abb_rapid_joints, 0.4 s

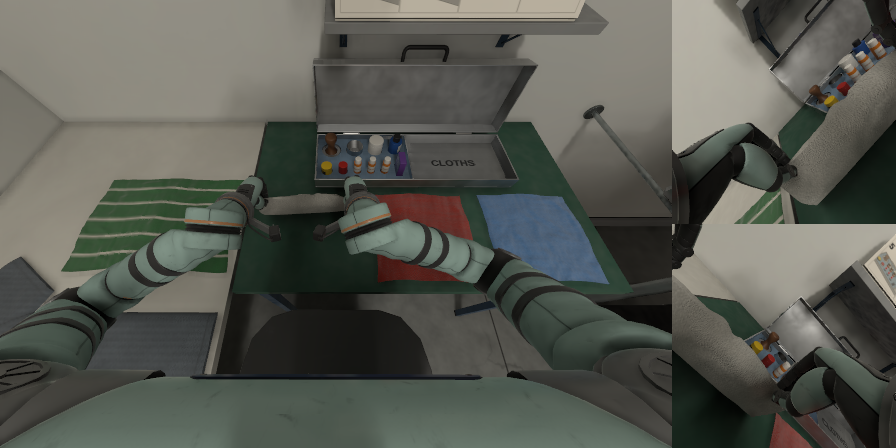R joints 41 22 -54 128 38 -132 112, 427 -33 104, 30 0 -95, 95 0 30, 0, tips 12 37 102, 14 48 104, 4 48 104. L joints 25 44 -37 141 37 -109 95, 426 168 104, 30 -1 -95, -95 0 -30, 0, tips 14 -37 103, 14 -47 105, 3 -46 104. Torso joints 236. Base. Head 0 54. Camera 132 1 542, 47 0 -88, 0 -100 0
T_ROB_R: MoveAbsJ [41.5,22.2,-54.3,128.3,38.0,-131.7,112.4], vmax, fine, tool0;
T_ROB_R: g_MoveTo 0.0;
T_ROB_R: Set_thumb [11.9,36.7,102.4];
T_ROB_R: Set_index [13.8,48.2,104.3];
T_ROB_R: Set_middle [3.8,48.5,104.4];
T_ROB_L: MoveAbsJ [25.4,44.3,-36.7,140.9,36.5,-109.3,94.6], vmax, fine, tool0;
T_ROB_L: g_MoveTo 0.0;
T_ROB_L: Set_thumb [13.8,-36.9,102.7];
T_ROB_L: Set_index [13.8,-47.4,104.6];
T_ROB_L: Set_middle [3.2,-46.1,104.4];
Set_torso [236.2];
Set_base [0.0,0.0,0.0];
Set_head [0.1,54.4];

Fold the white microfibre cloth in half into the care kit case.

T_ROB_R: MoveAbsJ [46.5,22.2,-50.3,126.4,41.0,-132.1,110.9], vmax, fine, tool0;
T_ROB_R: Set_thumb [15.9,56.2,92.7];
T_ROB_R: Set_index [16.2,32.9,97.6];
T_ROB_R: Set_middle [4.1,42.2,101.2];
T_ROB_L: MoveAbsJ [31.1,43.6,-32.9,138.6,41.6,-111.2,93.0], vmax, fine, tool0;
T_ROB_L: Set_thumb [15.6,-57.1,92.3];
T_ROB_L: Set_index [16.8,-31.4,97.4];
T_ROB_L: Set_middle [4.0,-39.7,101.0];
Set_base [0.0,0.1,0.0];
